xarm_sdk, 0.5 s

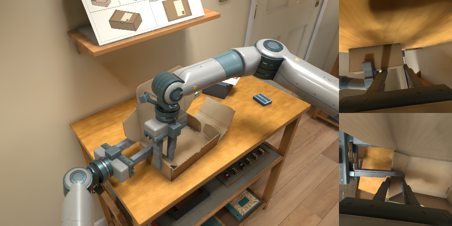R 612 79 52, 1 11 -99, -7 -99 -11, 41. L 688 72 85, 1 -99 -13, 100 2 -2, 59. Base. Camera 224 455 668, 54 -57 -62, -74 -67 -3
right.set_servo_cartesian([612.2, 78.9, 52.0, -173.7, -0.4, -4.0])
right.set_gripper_position(276)
left.set_servo_cartesian([688.2, 71.9, 84.9, -171.2, 82.7, 99.7])
left.set_gripper_position(392)
base.move(0.0, 0.0, 0.0)

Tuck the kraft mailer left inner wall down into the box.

right.set_servo_cartesian([614.6, 91.2, 32.2, -180.1, 0.1, -4.1])
right.set_gripper_position(174)
left.set_servo_cartesian([690.1, 70.6, 83.5, -178.4, 82.8, 92.6])
left.set_gripper_position(389)
base.move(0.1, 0.1, 0.0)
